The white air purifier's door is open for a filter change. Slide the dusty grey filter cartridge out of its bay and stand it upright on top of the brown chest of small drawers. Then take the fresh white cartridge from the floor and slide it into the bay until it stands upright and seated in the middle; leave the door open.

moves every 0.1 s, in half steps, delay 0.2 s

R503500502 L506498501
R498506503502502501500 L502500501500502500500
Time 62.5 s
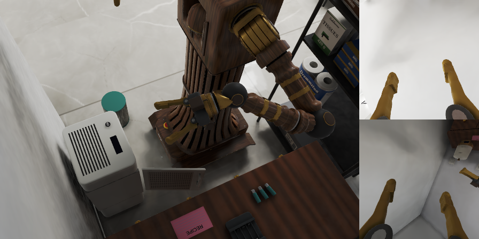C563 R441688446473514405596507474100e458666575 L491716357408526470531498405100e615730369

R490520505505502503495 L497508498498504496495
R473550509512506507500 L484524492493506489500
R453582516520510510496 L471540487488510481495
R435612519527514514500 L455560482481516474500
R424630522531518514496 L442576479478520468494
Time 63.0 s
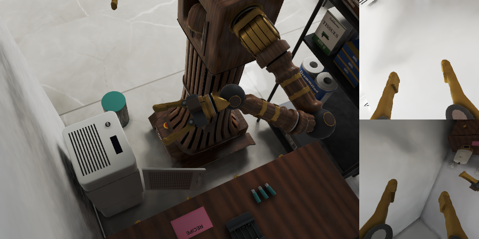C563 R437695447470518407595511471091e457667574 L488720356409530472527493404090e613726367

R422640528535518516500 L437588480475522464500
R425642534536516517495 L436596487473522460495
R430646542538514518500 L437598497472522462500
R438646549540512519496 L438602509472522462495
R445648556542510519500e468526441 L441602520473522463500
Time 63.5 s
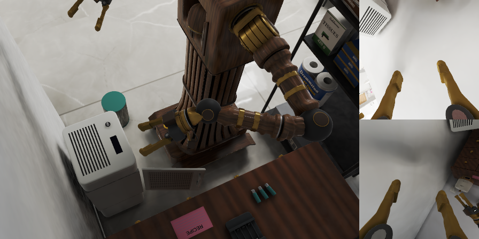C563 R420725453456536418589531466082e451672569 L473739352415549478508470405079e599706356

R452646560543508517495 L444604531473520463496
R458646568545506518500 L448604539475520464500
R464644574547504519496 L452604548475520464495
R472644581549500520500 L457602556475520464500
R478642587549498520495 L461600561475520464495
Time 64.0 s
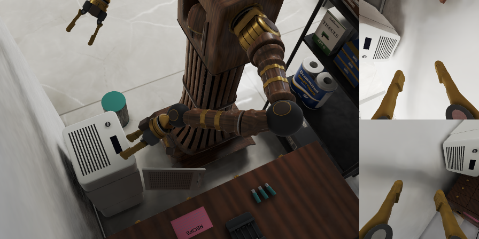C563 R409757466446552434581552475069e446678561 L460762358428566479483454413065e568689353

R485638594551494519500 L467598566477520465500
R491634600553492521495e475546433 L472598569477520465495
R498630604554488519500 L478594575477520465500
R502628609556486520495 L483592578475520464495
R506622614556482520500 L489588584473520463500
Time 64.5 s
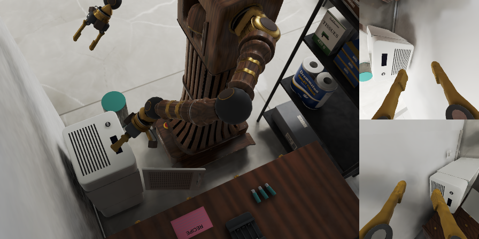C563 R405787485440565454572569502059e442686553 L452783371444579476458447427055e536687361

R512618619559478519494 L495584588473520463494e362538601
R518610625560472520500 L502580593473522463500e373544610
R524604629563468520494 L509576597473522460494e386552615
R530598633563464520500 L515572598471524459500e396552624
R533592635564460518494 L521566604470524456494
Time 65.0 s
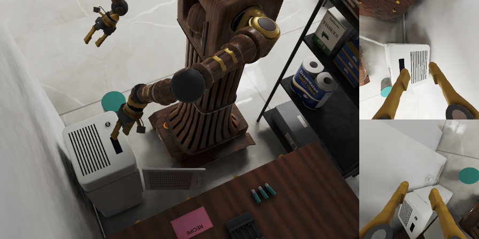C563 R407812510436571472557569544043e439699545 L450801390462586467433449446039e509692381

R538584633564454518500 L528558604469524455500
R544574632564448518495 L535550603469526455495
R546564624561446516500 L539540594469524458500
R546554617557448514500 L538530584473522460500
R539542594548456510500 L532522564479518469500
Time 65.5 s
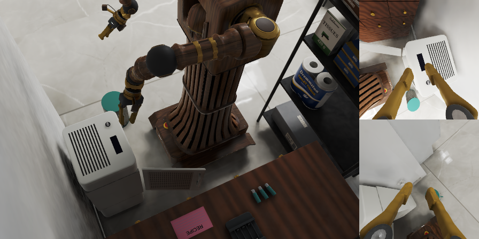C563 R415830539434573483525544586032e439716540 L455814411483586452411465470028e494702408

R530530570535468507500 L524514545486512477500
R517518541521480504500 L515508525491508488500
R511508521511492502497
R505502508504498500497
hold
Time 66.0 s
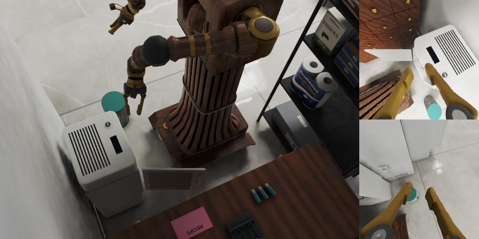C563 R420837553434573485502522598030e441727539 L459818420492582444404478482028e491708419

R503498499500500500500
hold
hold
hold
hold
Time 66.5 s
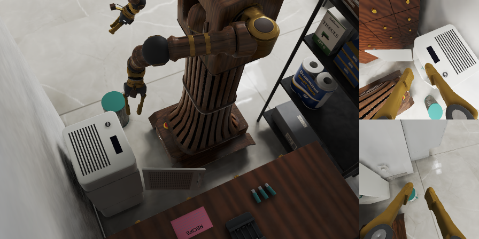C563 R420837553434573485502521598029e441727538 L459818420491582444404478482028e491709419

R503498502
R505498503 L506496501
hold
hold
hold
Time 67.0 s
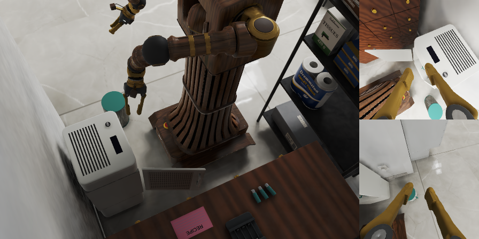C563 R420837553434573485502521598029e441727538 L459818420491582444404478482028e491708419

hold
hold
R502504501 L504504500
R502512501e501514487 L503512502e502534497
R503522499e501524487 L503522502e502544497
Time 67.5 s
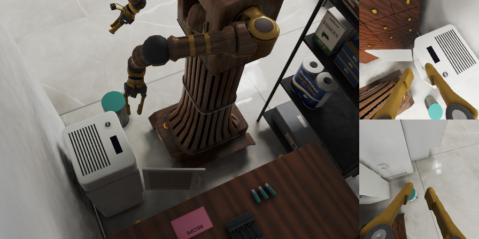C563 R420837553434573485502521598029e441727539 L459818420491582444404478482028e491708419

R504530500e500532488 L503530502e502550497
R504536500e499538490 L504536500e502556497
R503544502e501546491 L504542500e502564497
R502552501e502552492 L503550502e501570498
R502554501e502554492 L502552501e501572498
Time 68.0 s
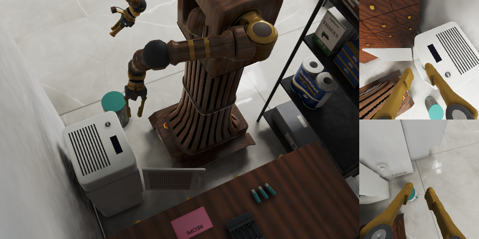C563 R421844553434573485502521598029e441734538 L459825420491582444404478482028e491716419

R503556499e501556494 L504554500e503574499
R502554501e500554493 L504552500e501572498
R502552501e500554493 L503554502e502574497
R502550501e500552493 L503552502e502572497
R502550501e500552493 L502550501e502570497
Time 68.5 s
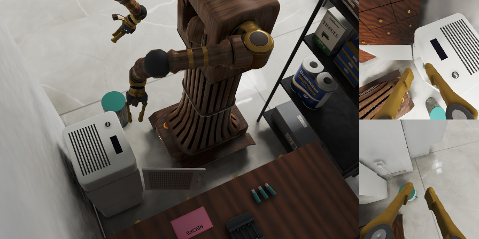C563 R420856553434573485502521598029e442746538 L459837420492582443404478482028e491727419

R503550499e500552493 L503548499e502568497
R503552502e500554493 L503550499e502570497
R503552502e500554493 L503552502e502572497
R502554501e500556493 L503554502e501574498
R503556499e500556493 L503554502e501574498
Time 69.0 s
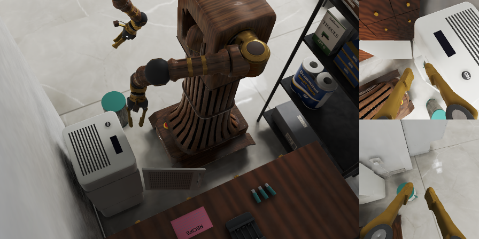C563 R421867553434573485502521598029e442758538 L459848420492582444404478482028e491739419

R503556499e500558493 L503554502e501574498
R502556501e501558494 L503556502e502576497
R502550501e500552493 L503550502e502570497
R502552501e500554493 L503550499e502570497
R503554499e500556493 L503552499e501572498
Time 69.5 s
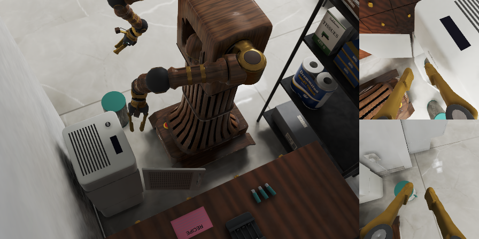C563 R420880553434573485502521598029e442770538 L459861420491582444404478482028e491751419

R502554501e500556493 L503554499e501572498
R502554501e501558494 L503554502e501574498
R502552501e501554494 L503550502e501570498
R502550501e501554494 L503550502e502570497
R503548499e501552494 L503548499e502568497
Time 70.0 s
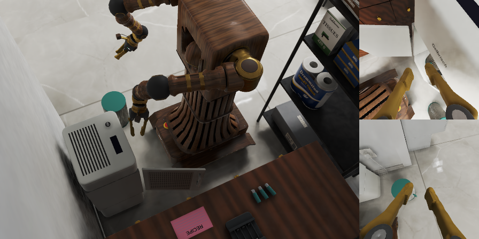C563 R420890553434573485502521598029e442779538 L459871420492582444404478482028e491761419

R502544501e500548493 L503544499e502564497
R503546499e501550494 L504546500e501564498
R502544501e500548496 L503544502e501562498
R502544501e500548496 L503544502e501564498
R502544501e499548495 L502542501e501562498
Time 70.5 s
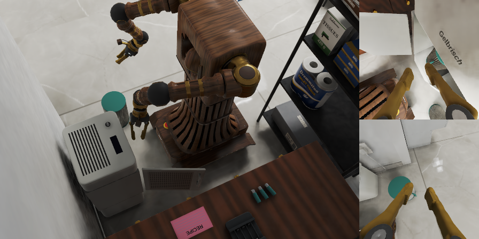C563 R421902553434573485502521598029e442792538 L459883420492582444404478482028e491774419

R502550501e501554494 L503548499e501568498
R502550501e501554494 L503548499e501568498
R502550501e501552494 L503550502e501568498
R503548499e500552496 L503548502e501566498
R503550499e500554496 L503550502e501568498
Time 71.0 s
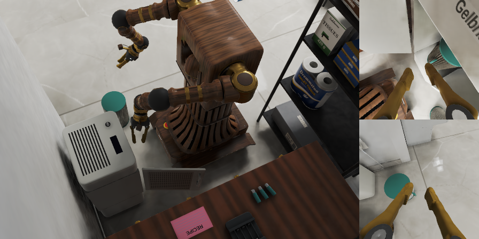C563 R420912553434573485502521598029e442802538 L459893420492582443404478482028e491784419

R502550501e500554496 L502550501e501568498
R502548501e501554494 L503548499e501568498
R502546501e501550494 L503546499e501566498
R502544501e501548494 L503544499e501562498
R502544501e500548496 L502544501e501562498
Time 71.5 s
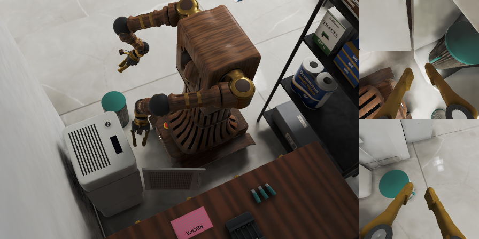C563 R421923553434573485502521598029e442813538 L459904420491582444404478482028e491795419

R502546501e500550496 L503544502e501564498
R502544501e499548495 L503542502e502562497
R502538501e497544493 L503538499e500558496
R503530499e497536493 L503530499e500550496
R501522498 L502522501
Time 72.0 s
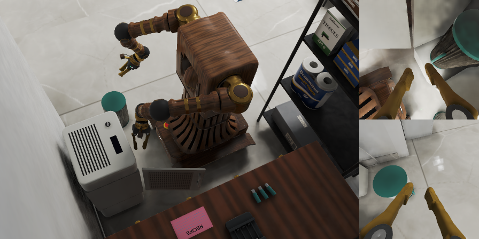C563 R421933553434573485502521598029e441823537 L459914420491582444404478482028e491805419

R500514500e500518496 L502514501e501532498
hold
R502504501
hold
hold
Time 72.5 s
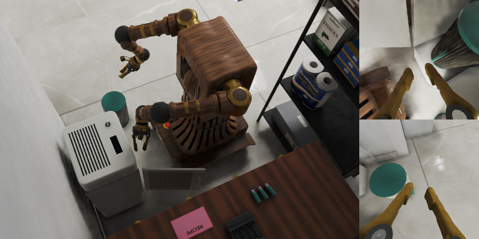C563 R421936553434573485502521598029e441826537 L459917420491582444404478482028e491808419

hold
hold
hold
hold
hold
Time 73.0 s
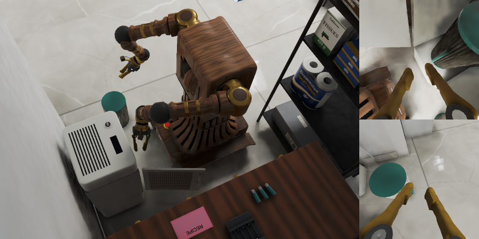C563 R421936553434573485502521598029e441826537 L459917420491582444404478482028e491808419

hold
L495504497
L484512492
L465526484
L451538477
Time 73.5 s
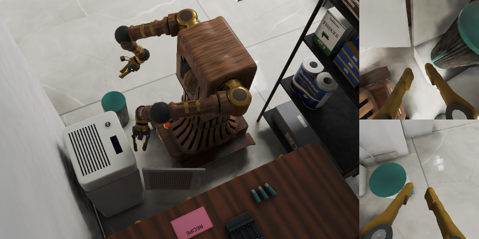C563 R421936553434573485502521598029e441826537 L458918420492582444404478482028e491809419

L439546473499502502500
L438546472
L449536476
L466524482
L484512492
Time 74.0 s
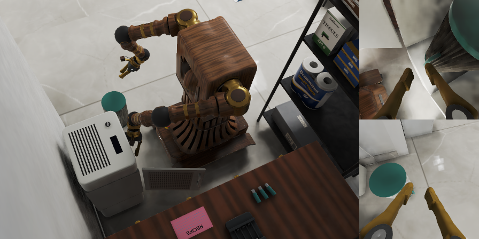C563 R421936553434573485502521598029e441826537 L446927414492582443404478482028e492823421

hold
L502498501500502500500
hold
hold
L502508492
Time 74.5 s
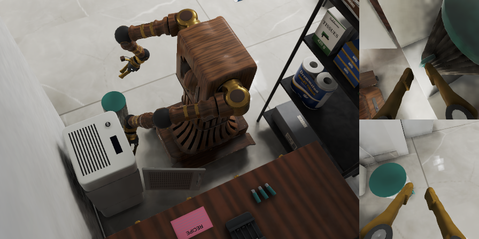C563 R421936553434573485502521598029e441826537 L443929413491582443404478483028e493825422

L502520485
L503532476
L500536472
L500536472
L501534475
